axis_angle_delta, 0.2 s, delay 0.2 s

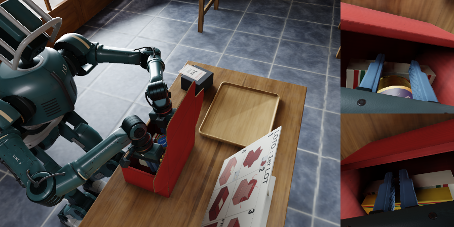R 555 -91 84, 25 4 -97, -97 8 -24, 9. L 549 65 84, 24 -5 -97, 97 1 24, 38. Base. Camera 848 -573 925, -30 63 -71, 92 39 -4

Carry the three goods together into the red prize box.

right position: -0.1 1.1 -5.3; rotation: 0.92 -0.14 0.36 2.1; gripper: 1.0
left position: 0.0 -0.9 -5.3; rotation: -0.84 -0.20 -0.50 2.1; gripper: 3.8
base: 0.0 0.0 0.0
